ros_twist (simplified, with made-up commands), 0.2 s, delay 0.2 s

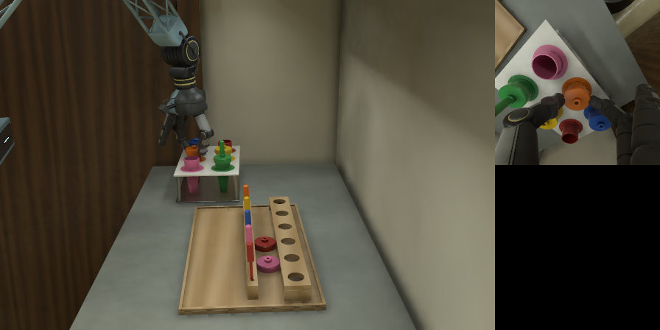R 660 206 127, 8 5 -100, -57 82 0, 40, tips 0 -34 175, 30 109 170, 0 30 177, -30 99 174. Camera 508 -1234 570, 20 92 -33, 98 -22 -2

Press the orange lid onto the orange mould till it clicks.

twist: {linear: {x: 0.001, y: 0.001, z: 0.010}, angular: {x: 0.00, y: -0.01, z: 0.00}}
gripper: {position: 0.026}
thumb: {thumb_x: 0.000, thumb_y: 0.000, thumb_z: 0.000}
index: {index_x: 0.000, index_y: -0.007, index_z: 0.005}
middle: {middle_x: 0.000, middle_y: 0.000, middle_z: 0.000}
ring: {ring_x: 0.000, ring_y: 0.000, ring_z: 0.000}
